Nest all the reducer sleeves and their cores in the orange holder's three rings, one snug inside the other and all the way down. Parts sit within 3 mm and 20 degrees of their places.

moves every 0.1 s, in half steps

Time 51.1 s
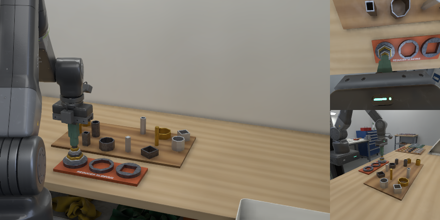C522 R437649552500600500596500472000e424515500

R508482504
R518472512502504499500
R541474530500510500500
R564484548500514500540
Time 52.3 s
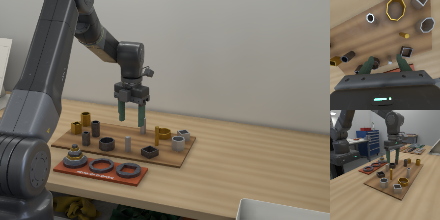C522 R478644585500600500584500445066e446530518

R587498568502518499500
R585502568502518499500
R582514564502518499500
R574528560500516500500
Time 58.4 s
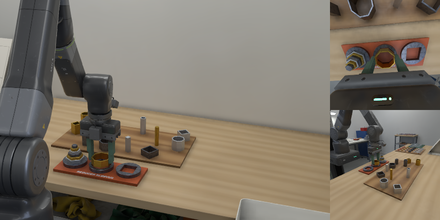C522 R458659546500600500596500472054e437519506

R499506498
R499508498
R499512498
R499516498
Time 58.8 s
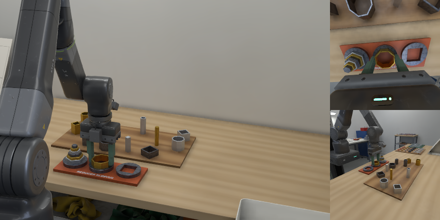C522 R458661546500600500596500472054e437520508

R499516498
R499516498
R499516498
hold
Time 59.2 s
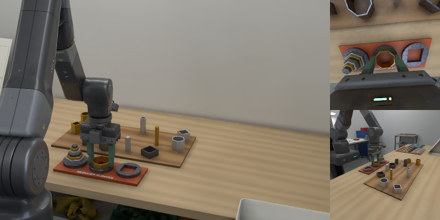C522 R458662546500600500596500472054e437521509

R499518498
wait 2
R499508498500500500510
R499500498500500500513
R499498498
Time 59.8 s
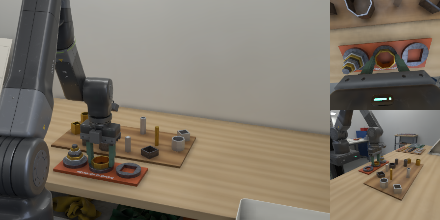C522 R458661546500600500596500472067e437521508

hold
hold
R499494498
R500482500
R501470509500500500493
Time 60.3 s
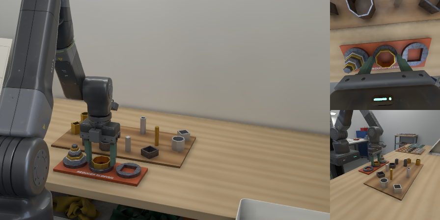C522 R458660546500600500596500472067e436520507

R500460534502498499500
R498460563500494500500
R499474589500492500500
R500492603500492500500
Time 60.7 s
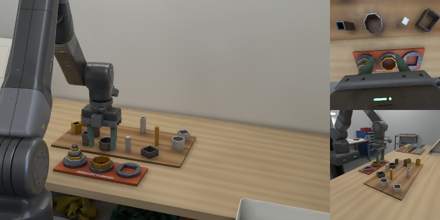C522 R458653559500600500597500476060e436520508

R500502603500494500500
R500504593501494502500
R501510563503494500500
R499516533
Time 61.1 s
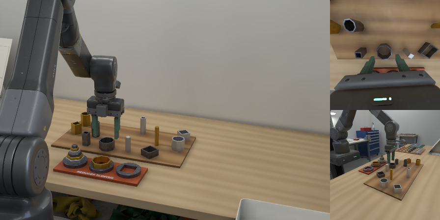C522 R458654577500600500598500480060e436529517

R498512511
R501504502500500500500
hold
R500500497
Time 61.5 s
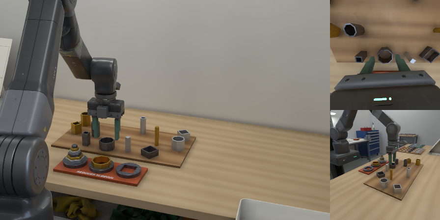C522 R458656580500600500598500480060e436530519

hold
hold
R500508497
R500518497
R500522497
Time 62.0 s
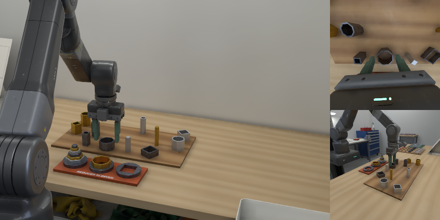C522 R458659580500600500598500480060e436531520

R500520500500500500480
R500514500
R500508497
R500502497
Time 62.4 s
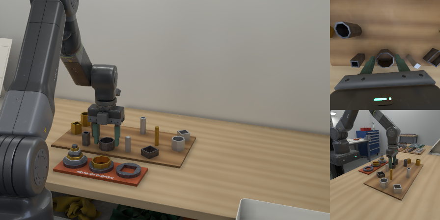C522 R458662580500600500598500480049e436533522

hold
R499498498500500500490
R499498498500500500490
R500496497500500500490
R500484490
R500470476
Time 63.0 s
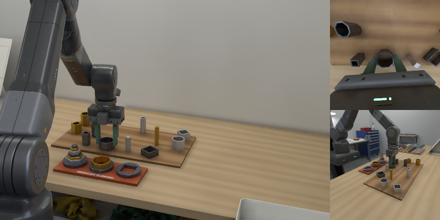C522 R458661579500600500598500480047e436532521

R501452446502504499500
R500444417500506500500
R500460397500508500500
R500484392500508500500
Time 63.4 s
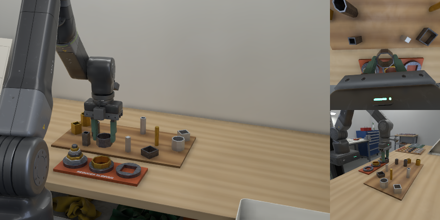C522 R458651564500600501597500477047e436521509

R499498402500508500500
R499500420498506501500
R501506450
R501512477500502500500
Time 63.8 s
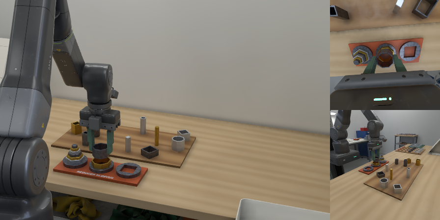C522 R458652547500600500596500473047e436516501

hold
R499502498
hold
hold
R500500497
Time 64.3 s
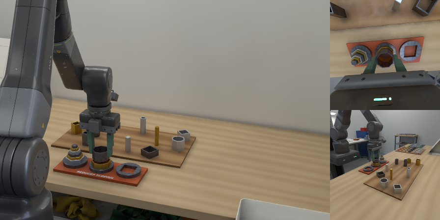C522 R458653546500600501596500472047e436516502

R500504497
R500506497
R499506498
R499510498
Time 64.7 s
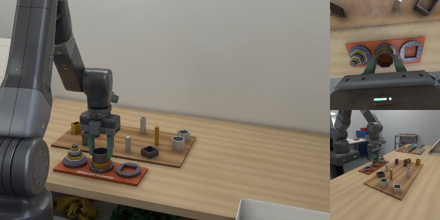C522 R458655546500600501596500472047e436517503

R500514497
R500520497
R500524497
R499526498
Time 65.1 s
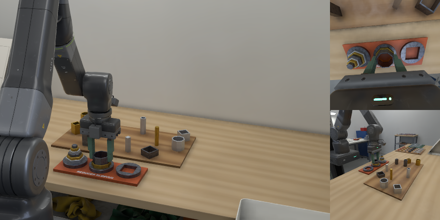C522 R458658546500600501596500472047e436518505

R499524498
R499522498
R499518498
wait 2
R499508498500500500510
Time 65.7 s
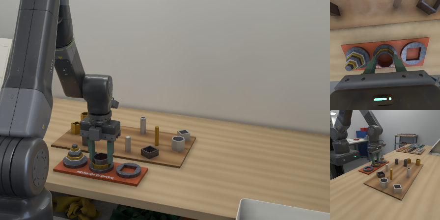C522 R458659546500600501596500472047e437519507

R500500497500500500513
R500498497
hold
R499498498
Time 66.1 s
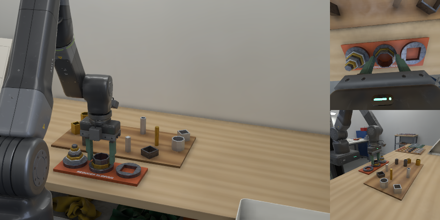C522 R458659546500600501596500472060e436519506

R499496498
R502488499
R507474503
R521450512500504500500
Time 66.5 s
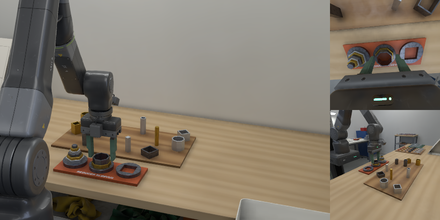C522 R459655547500600501596500472060e437518504

R541432523500506500493
R561436535500510500500
R577452546500514500500
R585474550500514500500
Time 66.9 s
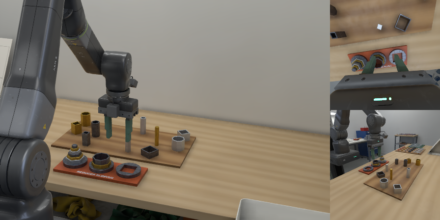C522 R470644554500600501594500465053e442516500

R585490550500514500500
R585498550500516500500
R585498550500516500500
R585498550502514499500
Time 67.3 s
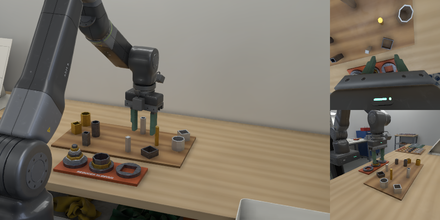C522 R491643566499600500589501454053e451522507

R583502551502514499500
R583512551499514498500
R582522550499514498500
R577538546502514499500
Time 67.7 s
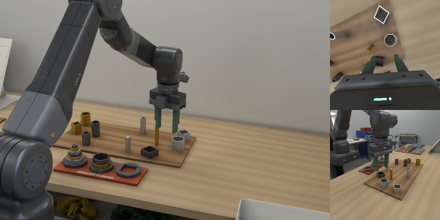C522 R509646577500600500583500445053e462533515

R564548538502512499500
R542542524502508499500
R521524512
R507508503
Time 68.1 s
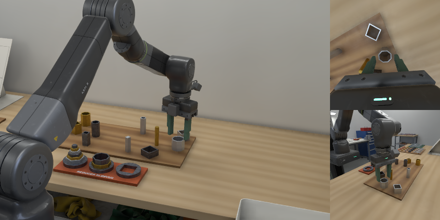C522 R517654582500600500581500441053e468544521

hold
hold
R497508500
R497518500
R497522500
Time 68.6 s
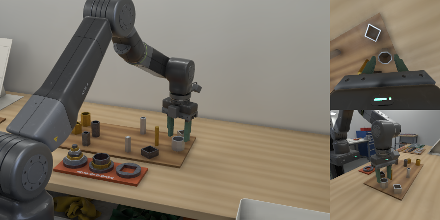C522 R517656582500600501581500441053e469545522

R497520500500500500480
R499514498
R499506498
R499500498
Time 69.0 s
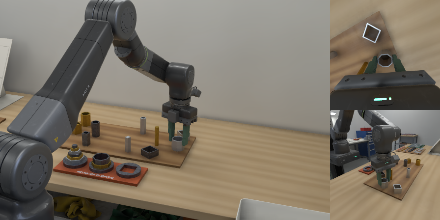C522 R517659582500600500581500441040e469547523

hold
R499500498500500500490
R499500498500500500490
R497498500
R492490496
R483476490500498500500
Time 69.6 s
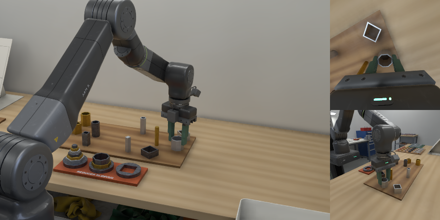C522 R516658582500600500581500441040e469546523

R465450478500494500500
R445432463500490500500
R428440453500488500500
R416464447500486500500
